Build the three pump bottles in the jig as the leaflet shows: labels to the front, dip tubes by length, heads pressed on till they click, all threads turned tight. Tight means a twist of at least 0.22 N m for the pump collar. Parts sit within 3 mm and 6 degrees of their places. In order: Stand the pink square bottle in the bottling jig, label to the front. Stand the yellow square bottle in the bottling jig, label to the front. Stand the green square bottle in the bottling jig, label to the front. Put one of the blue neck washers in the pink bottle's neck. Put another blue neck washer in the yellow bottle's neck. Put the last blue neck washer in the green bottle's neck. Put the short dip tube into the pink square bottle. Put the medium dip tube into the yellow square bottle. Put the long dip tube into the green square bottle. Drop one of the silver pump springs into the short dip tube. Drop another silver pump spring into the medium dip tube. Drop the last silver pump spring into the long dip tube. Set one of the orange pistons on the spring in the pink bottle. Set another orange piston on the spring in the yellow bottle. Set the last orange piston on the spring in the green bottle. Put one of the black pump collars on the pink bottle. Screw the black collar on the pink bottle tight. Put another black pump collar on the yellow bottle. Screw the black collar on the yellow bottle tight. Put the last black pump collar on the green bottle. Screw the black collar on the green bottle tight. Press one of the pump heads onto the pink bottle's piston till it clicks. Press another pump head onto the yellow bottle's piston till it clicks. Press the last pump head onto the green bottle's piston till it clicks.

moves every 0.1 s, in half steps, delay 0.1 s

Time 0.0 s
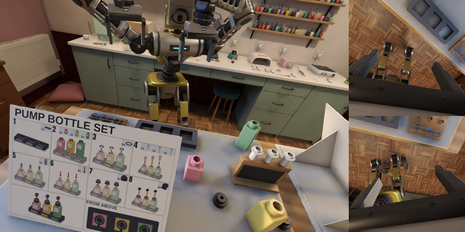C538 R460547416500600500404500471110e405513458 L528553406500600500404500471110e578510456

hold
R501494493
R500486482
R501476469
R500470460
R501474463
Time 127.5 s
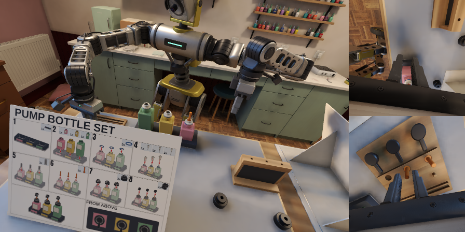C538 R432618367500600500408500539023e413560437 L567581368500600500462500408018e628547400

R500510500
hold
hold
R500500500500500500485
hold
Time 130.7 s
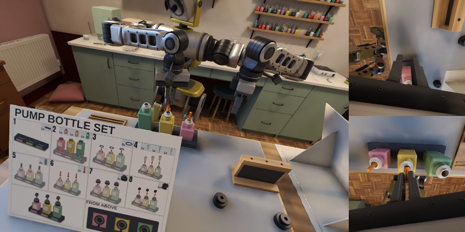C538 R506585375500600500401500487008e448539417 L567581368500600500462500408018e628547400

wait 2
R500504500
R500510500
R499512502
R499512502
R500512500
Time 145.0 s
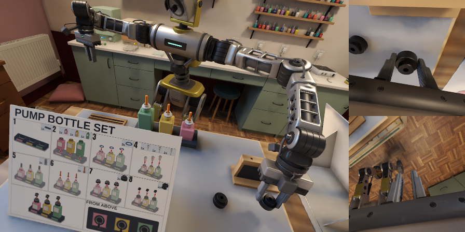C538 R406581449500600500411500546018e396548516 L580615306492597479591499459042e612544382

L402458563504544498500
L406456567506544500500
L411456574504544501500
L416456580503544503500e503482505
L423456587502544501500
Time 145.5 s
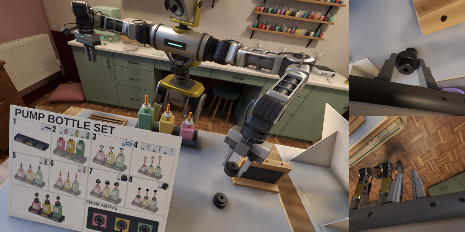C538 R406581449500600500411500546018e396548516 L554603325485598486567500426042e613540383

L431456594502544501500
L438458597503544503500
L444458603502542504500
L450458605500542506500
L451458607500542506500
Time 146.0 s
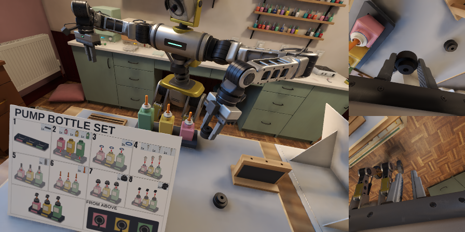C538 R406581449500600500411500546018e396548516 L538591352479597493532500405042e615538386

L454462604500542506500e496482502
L460488588500534503500
L472516566500526503500
L484534536502514504500
L495538512
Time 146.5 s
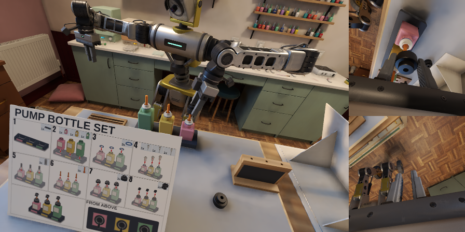C538 R406581449500600500411500546018e396548516 L529590372474597499504500400042e614536385

L500524500
L498508499500500500500
L500500500
hold
hold
hold
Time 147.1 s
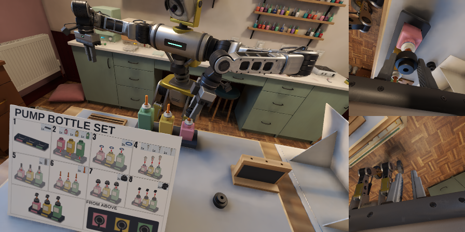C538 R406581449500600500411500546018e396548516 L529593372474597499504500400042e614537385

L500502500
L501508498
L501512498
L500512500
L500510500
L500510500
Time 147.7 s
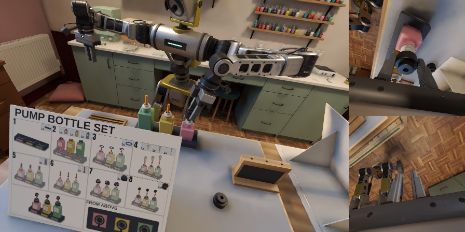C538 R406581449500600500411500546018e396548516 L529596372474597499504500400042e614538385

L500512500
L500512500
L500510500
L500510500
L500512500
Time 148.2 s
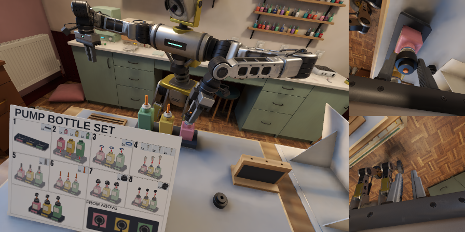C538 R406581449500600500411500546018e396548516 L529599372474597499504500400042e614539384

L500512500
L500512500
L502510501
L502510501
L500512500
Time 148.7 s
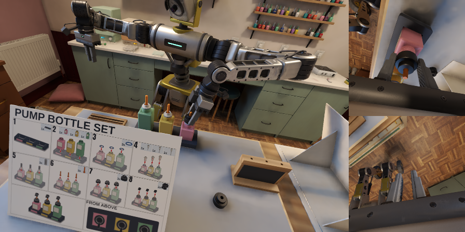C538 R406581449500600500411500546018e396548516 L529602372474597499504500400042e614540384

L500512500
L500512500
L500508500
hold
hold
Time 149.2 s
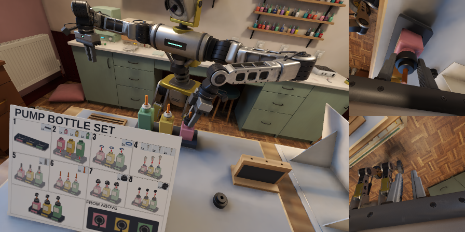C538 R406581449500600500411500546018e396548516 L529604372474597499504500400042e614540384

L500500500
hold
hold
hold
L500500500500500500510
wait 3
L500500500501486493500
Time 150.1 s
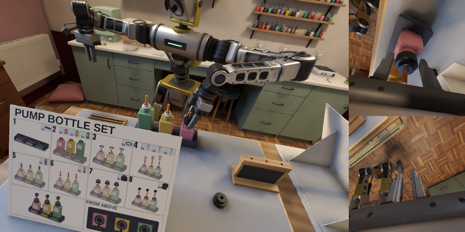C538 R406581449500600500411500546018e396548516 L529604372474597499504500400052e614540384

L500500500504450480500
L497500500508420470500
L498500499512404471500e435462464
L500500500513398477500
L500500500509398487500
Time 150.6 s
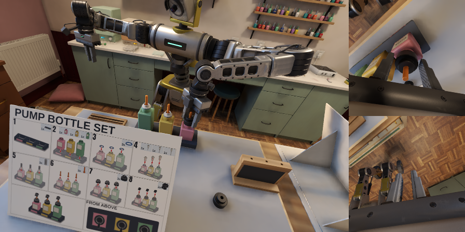C538 R406581449500600500411500546018e396548516 L529604372498600499569500428052e600533376

L500500500504398495500
L500500500500398500500e497494500
L500500500499398502500
L500500500499398502500
L500500500500398500500e497496500
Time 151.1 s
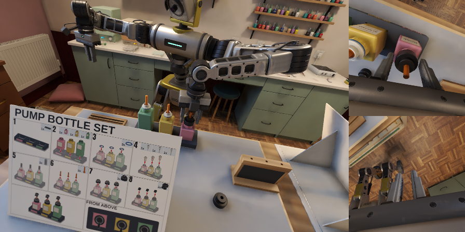C538 R406581449500600500411500546018e396548516 L529604372500600500599500516052e599532375

L500500500500398500500
L500500500500398500500e499490502
L502502501500398500500
L500500500500408500500
L500500500500444500500
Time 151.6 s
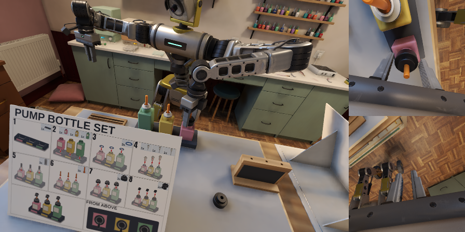C538 R406581449500600500411500546018e396548516 L529604372500600500546500589052e598530375

hold
hold
hold
L497500500
L496500499500500500486
hold
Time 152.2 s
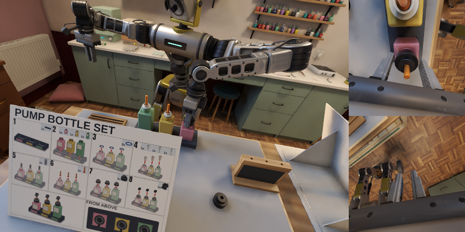C538 R406581449500600500411500546018e396548516 L528604372500600500538500592046e598530375

hold
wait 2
L500500500500500500494
L500502500500508500500
L500502500502548501500
L500502500502592501500e502502501
